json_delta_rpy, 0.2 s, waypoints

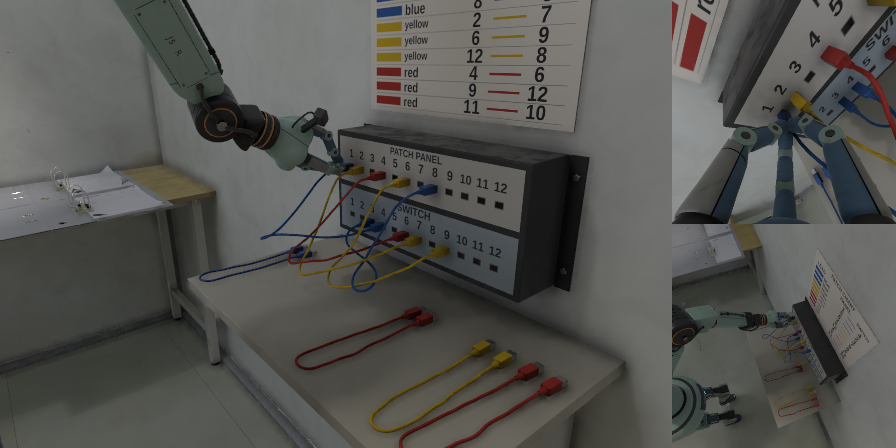R 651 188 219, 89 0 -45, -45 -7 -89, 0, tips 0 -2 146, 9 8 147, -8 7 148. Base. Camera 126 -531 414, 55 76 -34, 80 -59 -3

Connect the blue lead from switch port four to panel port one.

{"arm": {"position": {"x": -0.9, "y": 0.4, "z": -2.8}, "rotation": {"roll": 0.1, "pitch": -0.8, "yaw": 0.0}, "thumb": {"thumb_x": 0.0, "thumb_y": -9.0, "thumb_z": 0.0}, "index": {"index_x": 1.0, "index_y": -2.0, "index_z": -2.0}, "middle": {"middle_x": -1.0, "middle_y": -1.0, "middle_z": -2.0}}, "base": {"forward": 0.7, "left": 0.0, "turn_left": 0.0}}
